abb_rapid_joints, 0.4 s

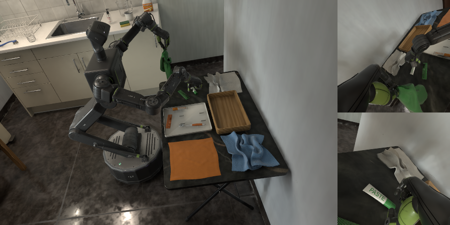R joints 71 20 -70 84 48 -71 38, 586 -15 29, 0 -1 -100, 92 39 0, 20, tips 17 23 106, 17 72 108, 6 43 74, -10 41 66, -22 39 60. L joints 115 49 -74 117 93 -90 51, 411 141 295, -1 1 -100, -94 33 1, 0, tips 15 -43 124, 17 -57 127, 4 -42 123, -12 -47 122, -28 -49 109. Torso joints 259. Base. Camera 547 -1335 1029, -10 74 -66, 99 0 -15
T_ROB_R: MoveAbsJ [71.0,19.7,-70.4,83.9,48.2,-70.8,38.1], vmax, fine, tool0;
T_ROB_R: g_MoveTo 19.9;
T_ROB_R: Set_thumb [16.9,22.6,106.4];
T_ROB_R: Set_index [16.9,71.7,108.1];
T_ROB_R: Set_middle [6.3,43.2,74.5];
T_ROB_R: Set_ring [-9.5,40.5,65.8];
T_ROB_R: Set_little [-21.6,39.4,59.6];
T_ROB_L: MoveAbsJ [115.3,48.7,-73.8,116.8,92.5,-90.4,51.3], vmax, fine, tool0;
T_ROB_L: g_MoveTo 0.0;
T_ROB_L: Set_thumb [14.9,-42.9,123.5];
T_ROB_L: Set_index [16.7,-56.6,126.9];
T_ROB_L: Set_middle [4.2,-42.0,122.9];
T_ROB_L: Set_ring [-12.2,-47.1,121.8];
T_ROB_L: Set_little [-27.6,-48.8,109.3];
Set_torso [258.7];
Set_base [0.0,0.0,0.0];

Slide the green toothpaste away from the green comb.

T_ROB_R: g_MoveTo 20.1;
T_ROB_R: Set_thumb [16.9,22.8,106.8];
T_ROB_R: Set_index [17.5,71.5,108.1];
T_ROB_R: Set_middle [6.3,43.4,74.1];
T_ROB_R: Set_ring [-9.6,40.0,65.0];
T_ROB_R: Set_little [-21.4,39.4,59.6];
T_ROB_L: Set_thumb [17.3,-59.0,117.1];
T_ROB_L: Set_index [19.3,-36.2,119.7];
T_ROB_L: Set_middle [4.2,-41.8,123.0];
T_ROB_L: Set_ring [-12.2,-47.6,121.7];
T_ROB_L: Set_little [-27.0,-49.0,109.2];
Set_base [0.0,0.1,0.0];
